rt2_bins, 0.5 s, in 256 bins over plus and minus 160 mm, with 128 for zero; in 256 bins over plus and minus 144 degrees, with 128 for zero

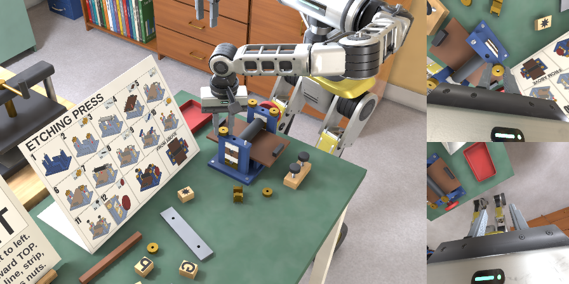R 335 -175 1122, 0 1 -100, -1 -100 -1, 48. L 498 79 969, 0 0 -100, 79 -61 0, 25. Base. Camera 1111 743 1761, -48 -55 -68, -75 66 0

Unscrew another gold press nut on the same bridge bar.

0 128 128 128 128 128 128 143 128 128 128 128 128 184 255 128 128 128
